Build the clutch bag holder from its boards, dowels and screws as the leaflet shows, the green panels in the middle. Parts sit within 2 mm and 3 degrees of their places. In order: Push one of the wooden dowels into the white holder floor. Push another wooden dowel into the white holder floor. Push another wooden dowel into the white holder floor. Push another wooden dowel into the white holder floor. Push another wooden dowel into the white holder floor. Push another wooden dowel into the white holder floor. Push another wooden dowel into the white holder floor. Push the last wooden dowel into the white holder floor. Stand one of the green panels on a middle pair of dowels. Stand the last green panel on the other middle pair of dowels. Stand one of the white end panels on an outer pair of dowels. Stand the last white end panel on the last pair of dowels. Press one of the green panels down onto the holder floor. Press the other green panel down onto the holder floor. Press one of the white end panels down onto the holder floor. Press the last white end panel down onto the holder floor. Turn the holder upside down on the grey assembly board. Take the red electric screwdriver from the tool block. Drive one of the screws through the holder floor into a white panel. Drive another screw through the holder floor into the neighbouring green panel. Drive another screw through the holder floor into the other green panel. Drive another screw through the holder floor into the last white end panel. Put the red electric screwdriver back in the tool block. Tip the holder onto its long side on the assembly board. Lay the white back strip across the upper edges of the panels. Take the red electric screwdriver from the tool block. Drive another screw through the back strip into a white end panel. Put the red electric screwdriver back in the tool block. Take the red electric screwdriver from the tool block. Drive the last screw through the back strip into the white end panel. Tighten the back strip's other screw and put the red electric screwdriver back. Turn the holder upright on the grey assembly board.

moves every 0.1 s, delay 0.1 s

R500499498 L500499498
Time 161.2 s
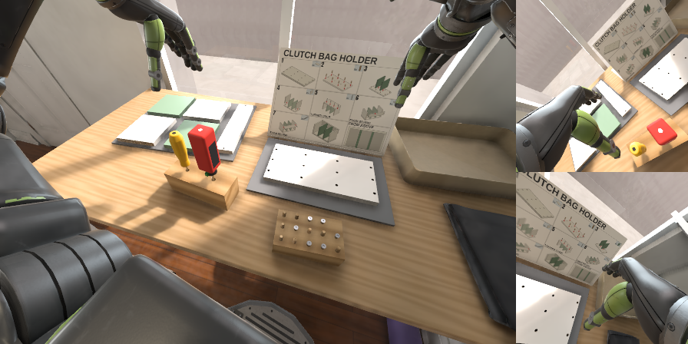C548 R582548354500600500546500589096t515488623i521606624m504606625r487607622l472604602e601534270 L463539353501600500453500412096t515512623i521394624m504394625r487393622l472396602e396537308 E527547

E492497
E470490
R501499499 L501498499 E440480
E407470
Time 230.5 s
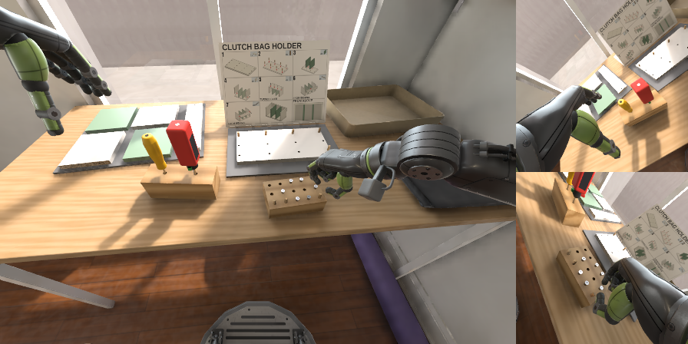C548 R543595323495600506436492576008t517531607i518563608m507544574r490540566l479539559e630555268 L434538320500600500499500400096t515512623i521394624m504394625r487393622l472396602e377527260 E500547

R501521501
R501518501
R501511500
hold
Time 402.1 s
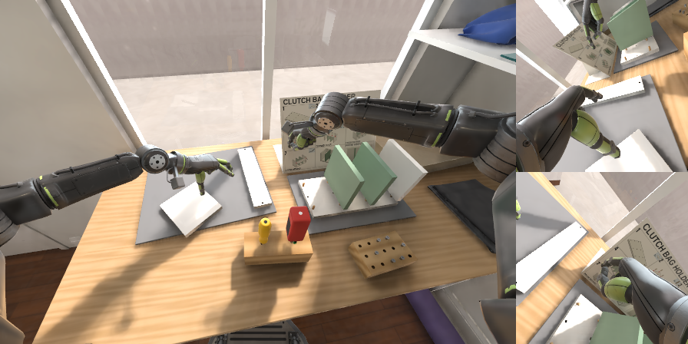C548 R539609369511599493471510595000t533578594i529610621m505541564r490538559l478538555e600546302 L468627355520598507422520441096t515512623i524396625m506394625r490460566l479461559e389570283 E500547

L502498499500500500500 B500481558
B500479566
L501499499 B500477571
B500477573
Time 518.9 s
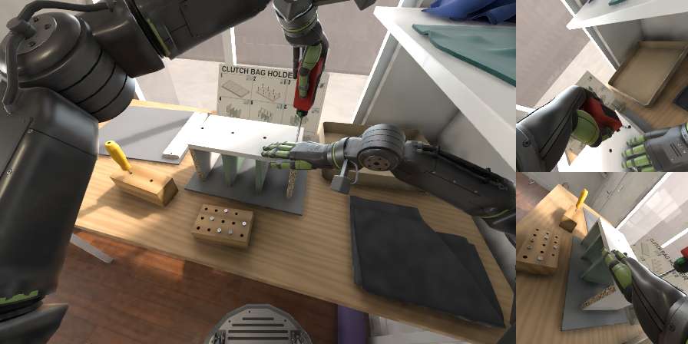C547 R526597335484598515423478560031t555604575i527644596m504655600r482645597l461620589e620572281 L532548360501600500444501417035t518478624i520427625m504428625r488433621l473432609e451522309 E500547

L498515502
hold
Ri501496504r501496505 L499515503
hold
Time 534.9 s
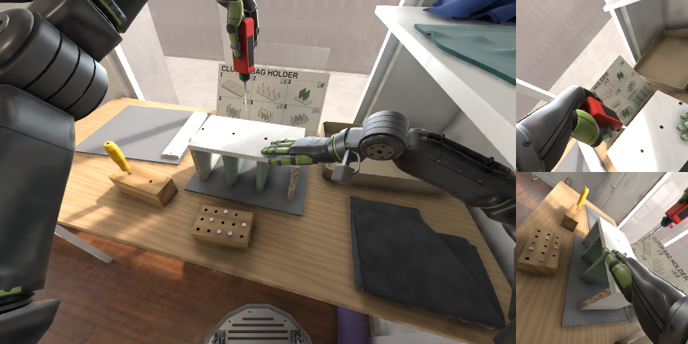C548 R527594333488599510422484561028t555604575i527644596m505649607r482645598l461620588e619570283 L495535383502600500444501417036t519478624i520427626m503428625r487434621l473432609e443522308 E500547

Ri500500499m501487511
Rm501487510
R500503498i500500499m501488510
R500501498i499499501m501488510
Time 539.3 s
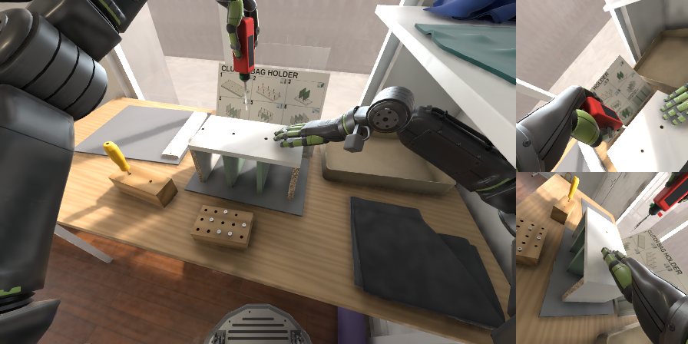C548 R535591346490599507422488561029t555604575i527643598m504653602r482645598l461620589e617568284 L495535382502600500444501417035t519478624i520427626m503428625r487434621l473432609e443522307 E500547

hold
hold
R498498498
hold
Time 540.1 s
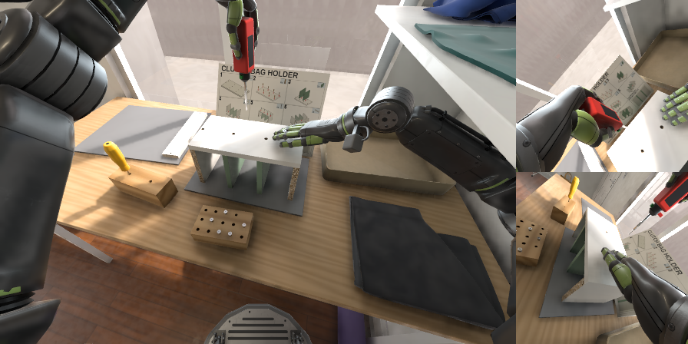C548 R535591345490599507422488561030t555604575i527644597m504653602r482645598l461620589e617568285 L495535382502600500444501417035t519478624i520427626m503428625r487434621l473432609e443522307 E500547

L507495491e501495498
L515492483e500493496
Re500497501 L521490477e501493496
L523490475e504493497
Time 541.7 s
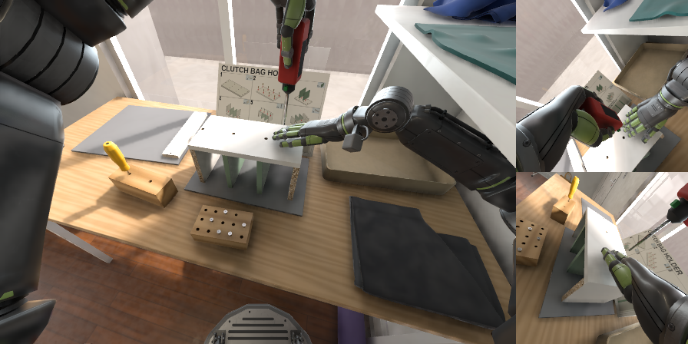C548 R535591346490599507422488561030t555604575i527644597m504653602r482645598l461620589e617567285 L521532358501600499444499417035t519478624i520427626m503428625r487434621l473432609e446515304 E500547

hold
hold
hold
L498497498
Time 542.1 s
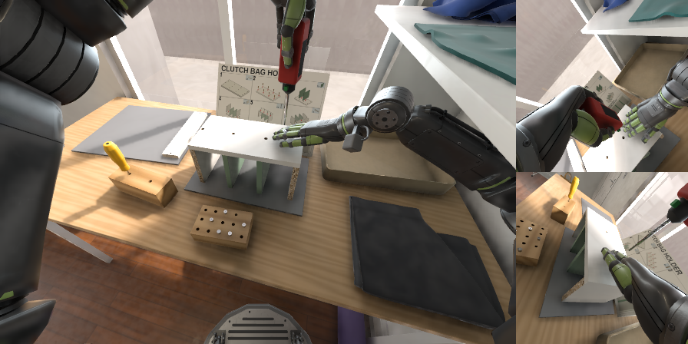C548 R535591346490599507422488561030t555604575i527644597m504653602r482645598l461620589e617567285 L521532358501600499444499417035t519478624i520427626m503428625r487434621l473432609e446515304 E500547

hold
hold
hold
L499500496
L499501494
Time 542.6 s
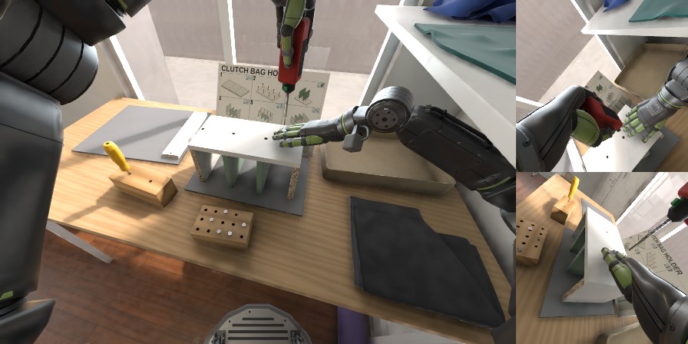C548 R535591346490599507422488561030t555604575i527644597m504653602r482645598l461620589e617567285 L521531357501600499444499417035t519478624i520427626m503428625r487434621l473432609e445515304 E500547

L499502494
L499502495
L499502497
L499501498
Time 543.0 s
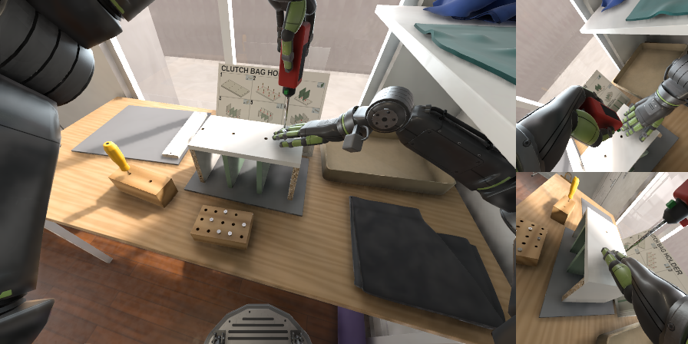C548 R535591346490599507422488561030t555604575i527644597m504653602r482645598l461620589e617567285 L521533356501600499444499417035t519478624i520427626m503428625r487434621l473432609e444515304 E500547

L499500499
hold
Lt500467488m502511496
hold
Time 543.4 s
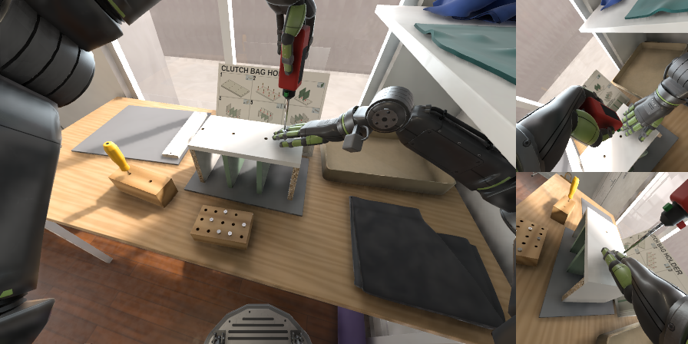C548 R535591346490599507422488561030t555604575i527644597m504653602r482645598l461620589e617567285 L521534356501600499444499417035t519478624i520427626m503428625r487434621l473432609e444515304 E500547

hold
L499500498
L499502498
L498502499
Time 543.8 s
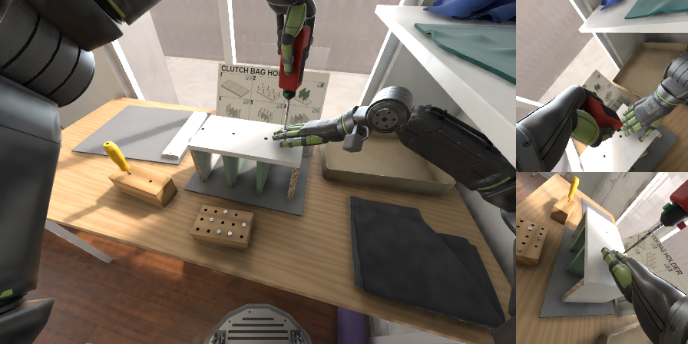C548 R535591346490599507422488561030t555604575i527644597m504653602r482645598l461620589e617567285 L521534355501600499444499417036t519478624i521427626m505428625r487434621l473432609e444516304 E500547

L498502499
L499504499
Ri500501499 L500505499
hold
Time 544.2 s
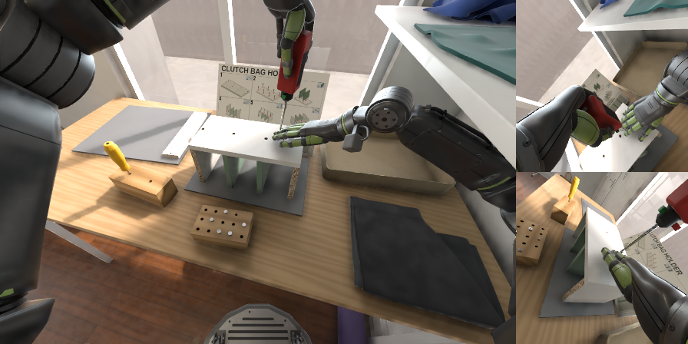C548 R535591346490599507422488561030t555604575i527644597m504653602r482645598l461620589e617567285 L521536356500600499444499417036t519478624i521427626m505428625r487434621l473432609e443517305 E500547

Ri500501499
Ri500498502
hold
Ri500499501 L499494498
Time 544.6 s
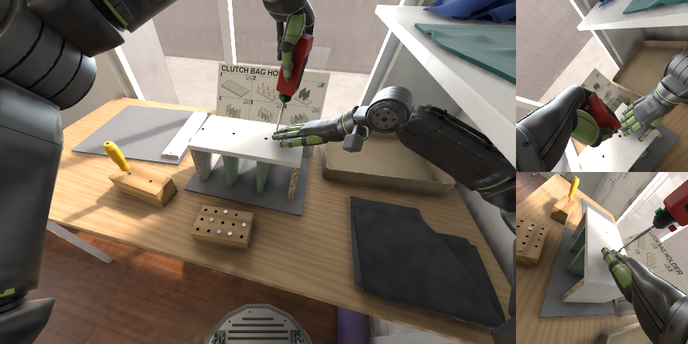C548 R535591346490599507422488561030t555604575i527644597m504653602r482645598l461620589e617567285 L521537356500600499444499417036t519478624i521427626m505428625r487434621l473432609e443517305 E500547

L499489499
L499484499
L498482498
L498479498
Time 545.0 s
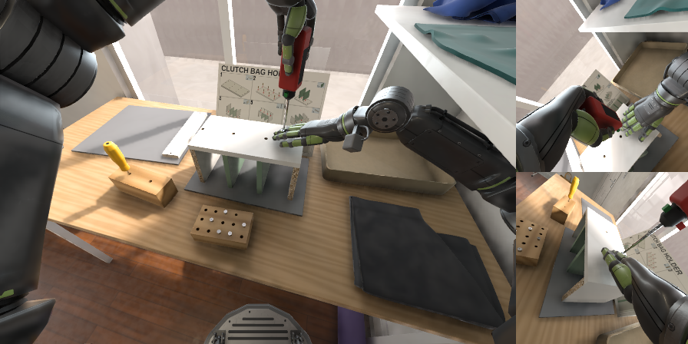C548 R535591346490599507422488561029t555604575i527643597m504653602r482645598l461620589e617567285 L521532356500600499444499417036t519478624i521427626m505428625r487434621l473432609e445515304 E500547

L498478499
L498478499
L499478499
L499480498
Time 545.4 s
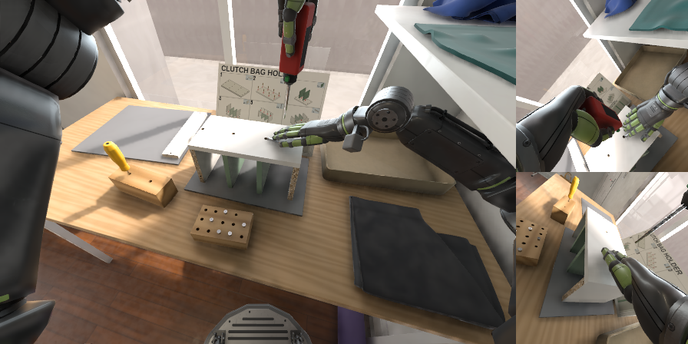C548 R535591346490599507422488561029t555604575i527643597m504653602r482645598l461620589e617567285 L521525356501600499444499417036t519478624i521427626m505428625r487434621l473432609e448512302 E500547

L499482498
L498488498
hold
hold
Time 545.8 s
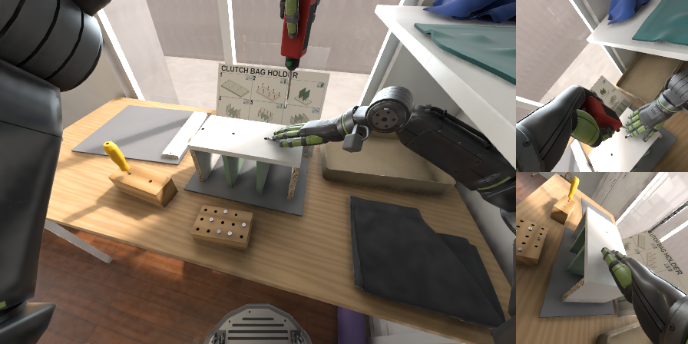C548 R535591346490599507422488561029t555604575i527643597m504653602r482645598l461620589e617567285 L521518356501600499444499417036t519478624i521427626m505428625r487434621l473432609e452509301 E500547

L499498499t502467488m499511496
hold
hold
R498492499
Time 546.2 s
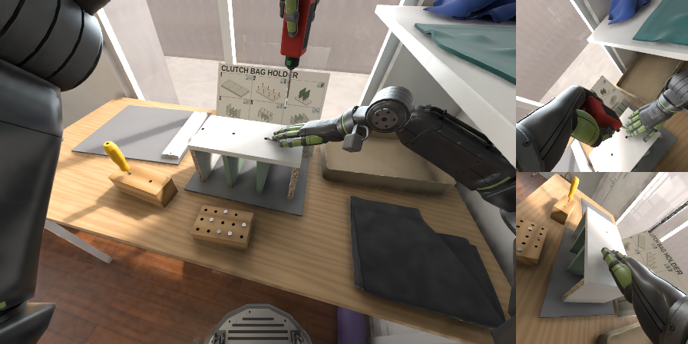C548 R535591346490599507422488561029t555604575i527643597m504653602r482645598l461620589e617567285 L521518356501600499444499417035t519478624i521427626m504428625r487434621l473432609e452509300 E500547

R496487499
R491488501
R486493502
R483495503
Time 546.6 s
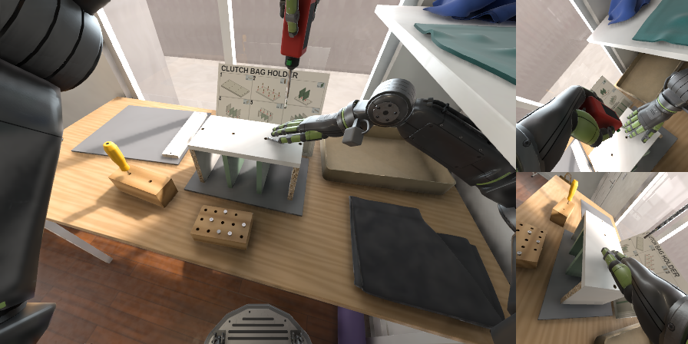C548 R533587346490599507422488561029t555604575i527643597m504653602r482645598l461620589e616566287 L521518356501600499444499417035t520478624i521427626m504428625r487434621l473432609e452509300 E500547

R484495503500501500500 L497498499
R485497504500504503500 L491497502500496499500e496497498
R484499505500508505500 L482496506501492499500
R480501508499512505500 L469494511501490499500
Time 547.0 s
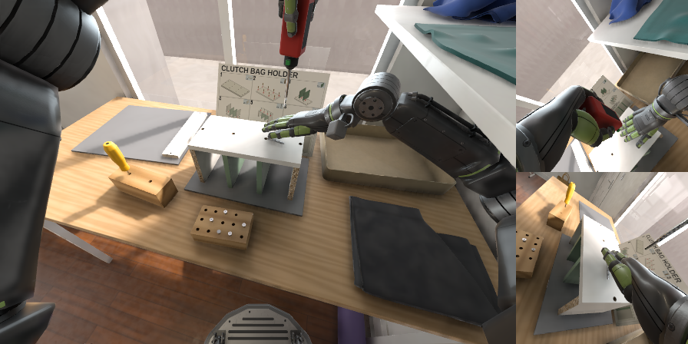C548 R526586348488599507425486564029t555604575i527643597m504653602r482645598l461620589e610566292 L519518357501600499447500415035t520478624i521427626m504428625r487434621l473432609e450508300 E500547

R474501511498514504500 L458494514500488499500
R470499512498516503500 L451496515499488499500
R467495511498516501500 L449497513500488500500
R463490510497516499500 L450499510500489500500e472501496
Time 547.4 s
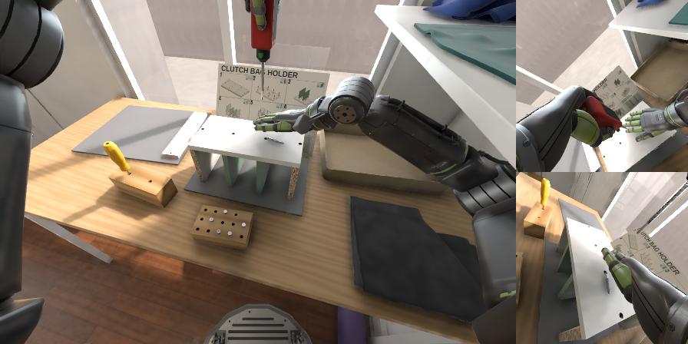C548 R516586353484598507439484578029t555604575i527643597m504653602r482645598l461620589e603567297 L504517363503600499461500408035t520478624i521427626m504428625r487434621l473432609e442509300 E500547

R460487509497516497500 L453501507500490500500e472502495
R460485508497516495500 L457506505499490499500t500467488m501511497e473505497
R464485506497515494500 L463511504499491500500e475508498
R474491503498511494500 L476513502499494500500e481508499
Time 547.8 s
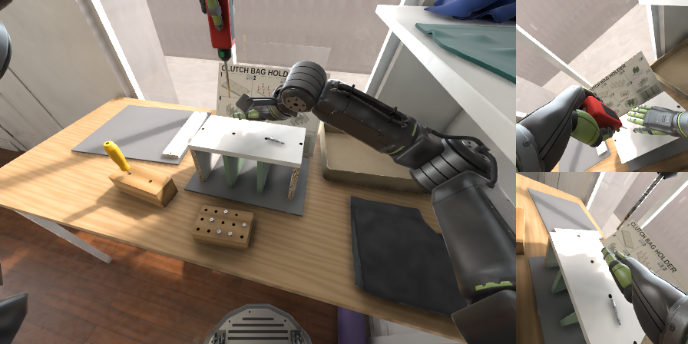C548 R498581358491599505462492592029t555604575i527643597m504653602r482645598l461620589e579558310 L482519367504600499478500402035t520478624i521427626m504428625r487434621l473432609e426511298 E500547

R486497501499507495500 L489513499499496500500
R496499499500504497500 L498507498
hold
hold
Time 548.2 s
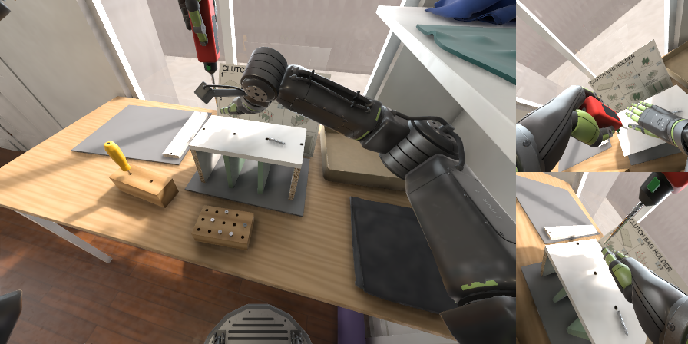C548 R493580358497600503471496596029t555604575i527643597m504653602r482645598l461620589e573556312 L477525368504600498483499401035t519478624i521427626m505428625r487434621l473432609e423513298 E500547

hold
hold
L500498499
R501499499 L501498499
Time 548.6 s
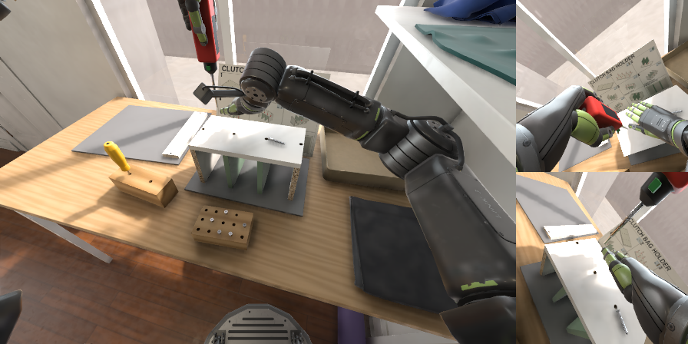C548 R493580358497600504471496596029t555604575i527643597m504653602r482645598l461620589e573556312 L477524368504600498483499401035t519478624i521427626m505428625r487434621l473432609e423513298 E500547

R502499499 L502498499
hold
hold
hold
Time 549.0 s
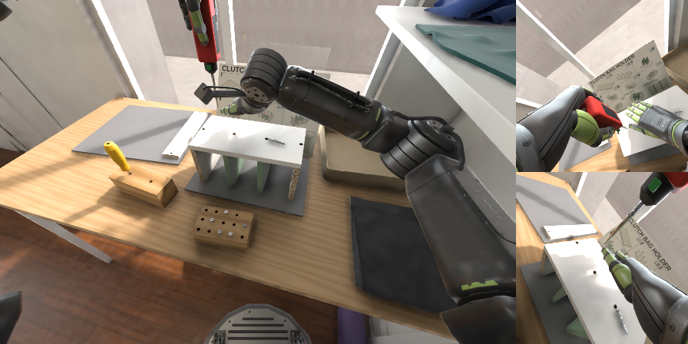C548 R493580359497600504471496596029t555604575i527643597m504653602r482645598l461620589e573556312 L477524368504600498483499402035t519478624i521427626m505428625r487434621l473432609e423513298 E500547

hold
Rt510493504i497496505m500493507r500498501
Rt523468519i494489511m499455524r501480515l500495505
Rt515439538i491474521m500409508r504429519l506460517
Rt481416544i492473519m502406468r507404485l515427499
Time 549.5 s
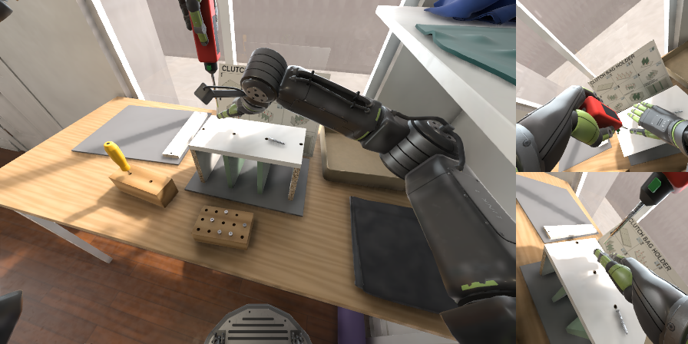C548 R493580359497600504471496596027t576573595i521631610m503600626r483614617l462607600e573556312 L477524368504600498483499402035t519478624i521427626m505428625r487434621l473432609e423513298 E500547

Rt441417529i495475514m503443449r507426450l517431465
Rt449446512l504463457
Rt469478500l506493475
Rt489489497i499498501r500500495l503501492
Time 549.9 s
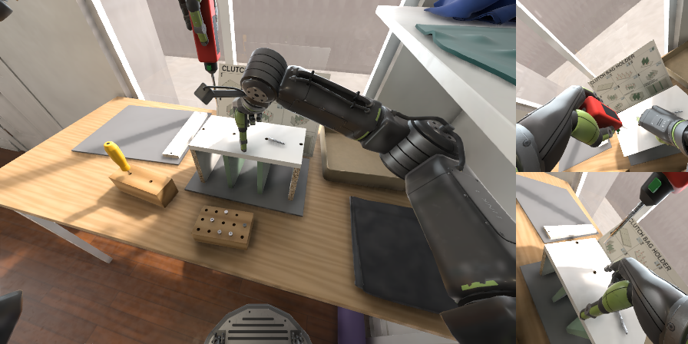C548 R493580359497600504471496596066t521494625i516606624m506543575r490540568l477538564e573556312 L477524368504600498483499402035t519478624i521427626m505428625r487434621l473432609e423513298 E500547

Rt494494498m500500499l502501496 B500501499
B500507492
B500517479
B500529464
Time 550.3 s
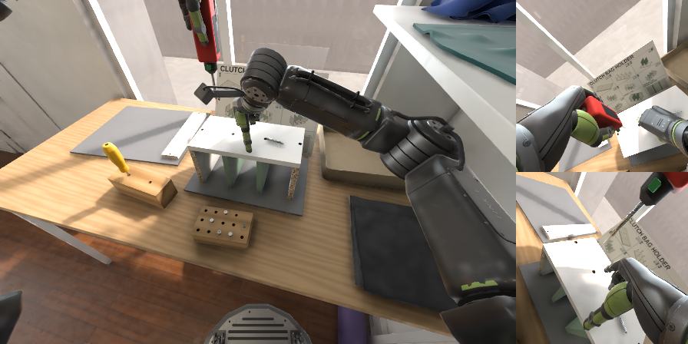C548 R493580359497600504471496596071t515488623i515605624m506543574r490540566l479539560e572556313 L477524368503600498483499401035t519478624i521427626m505428625r487434621l473432609e422513297 E500547

B501540452
B502549442
B502554436
R500499500 B502555433
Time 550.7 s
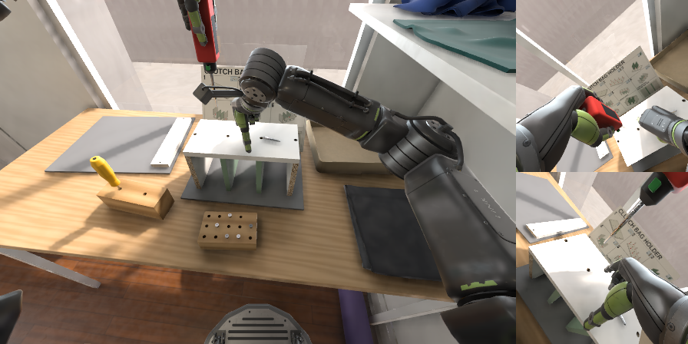C548 R493580359497600504471496596072t515488623i515605624m506544574r490540566l479539560e572556312 L477524368504600498483499401035t519478624i521427626m505428625r487434621l473432609e423513298 E500547

B503554434
B503550439
B502543448
B501534459
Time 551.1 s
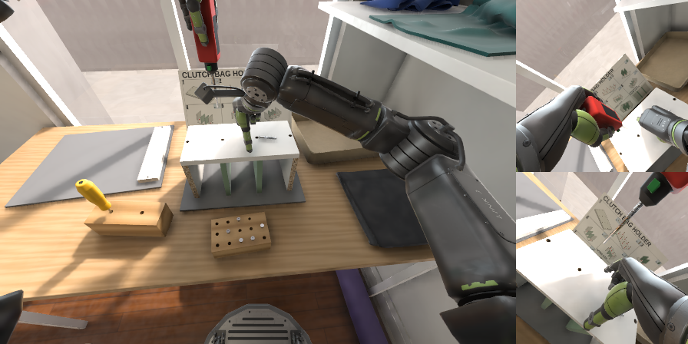C548 R493580359497600504471496596072t515488623i515605624m506544574r490540566l479539560e574556314 L477525368504600498483499402035t519478624i521427626m505428625r487434621l473432609e425513297 E500547

B500523472
B500510487
hold
hold
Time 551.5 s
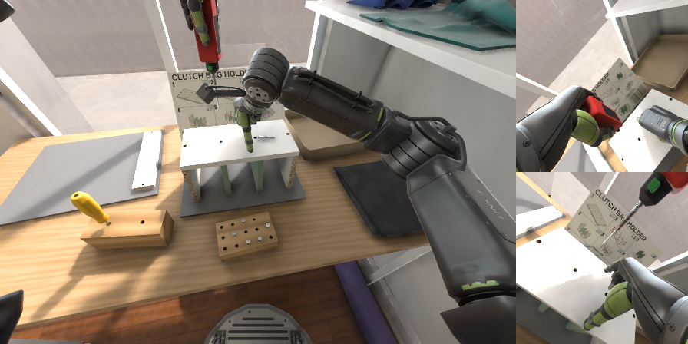C548 R494580359497600504471496596072t515488623i515605624m506544574r490540566l479539560e575556312 L478524368504600498483499401035t519478624i521427626m505428625r487434621l473432609e425513298 E500547

hold
hold
hold
hold
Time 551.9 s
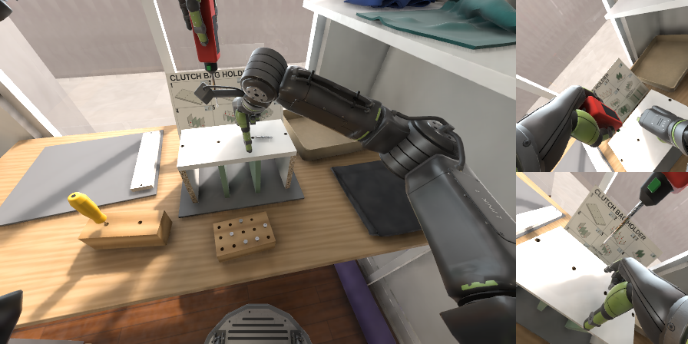C548 R493580359497600503471496596072t515488623i515605624m506544574r490540566l479539560e573556312 L477524368504600498483499402035t519478624i521427626m505428625r487434621l473432609e423513298 E500547

hold
hold
R506498500500504500500t500509501i500486501 L495502498
R511497502499507500500t500511501i500483499 L485507498
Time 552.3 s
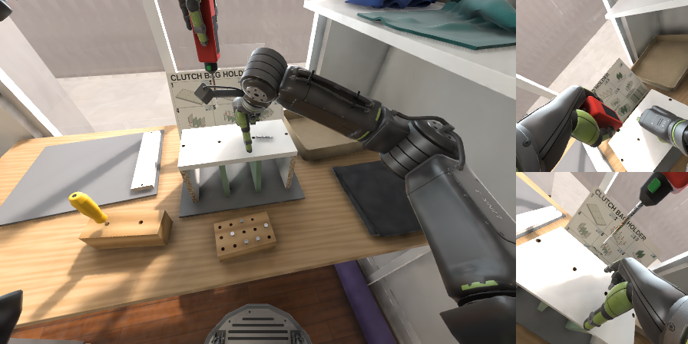C548 R493580359497600503471496596071t515488623i515604624m506544574r490540566l479539560e573556312 L477525368504600498483499402035t519478624i521427626m505428625r487434621l473432609e423513298 E500547

R516495505499510499500t500513500i500486495 L473513497
R521494507499512499500t500510497i501486483 L466517496
R523494508498513499500t500511490i501489485 L463520496500499500500
R523495507498512499500t500512483i501490490 L465519496
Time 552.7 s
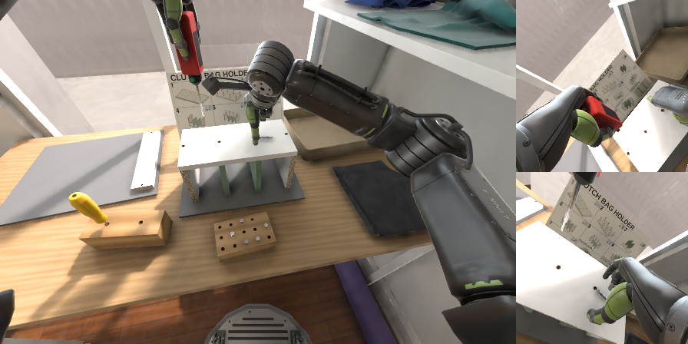C548 R502578362499600502490498599039t516507621i516578610m506544574r490540566l479539560e575554312 L462533367504600498483499401035t519478624i521427626m505428625r487434621l473432609e410520295 E500547

R519496505499510499500t500510486i501490498 L474513497e480510491
R513496503499508499500t501512492i502488500 L484507498
Rt501511498i500495500 L494502498
R502498499500501500500t501512499i500496499
